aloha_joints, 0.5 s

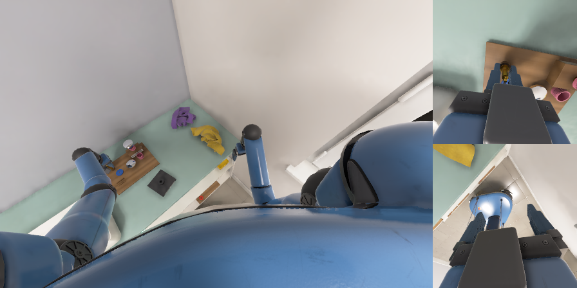R joints 5 -4 119 0 -115 -5, 392 -241 157, 0 0 -100, 0 -100 0, 94. L joints 33 34 44 0 -69 -3, 563 533 47, 15 9 -98, 51 -86 0, 22. Torso joints 800. Base. Camera 94 -16 889, 48 -12 -87, -24 -97 0
[0.585, 0.600, 0.774, 0.008, -1.199, -0.054, 0.23, 0.081, -0.074, 2.082, 0.000, -2.009, -0.081, 1.00, 0.800, 0.000, 0.000, 0.000]

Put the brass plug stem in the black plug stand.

[0.584, 0.599, 0.776, 0.007, -1.200, -0.053, 0.07, 0.081, -0.074, 2.082, 0.000, -2.009, -0.081, 1.00, 0.800, 0.000, 0.000, -0.001]
